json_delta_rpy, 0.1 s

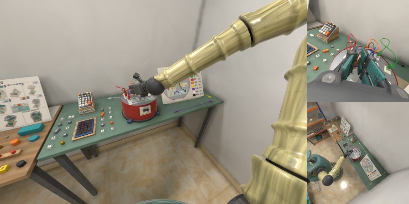R 727 -85 204, 84 36 -41, 39 -92 0, 10. Base. Head -18 34. Camera 134 -28 496, 79 -26 -56, -31 -95 0

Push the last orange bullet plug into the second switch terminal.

{"arm": {"position": {"x": 3.4, "y": 0.8, "z": -5.0}, "grip": 0.08}}
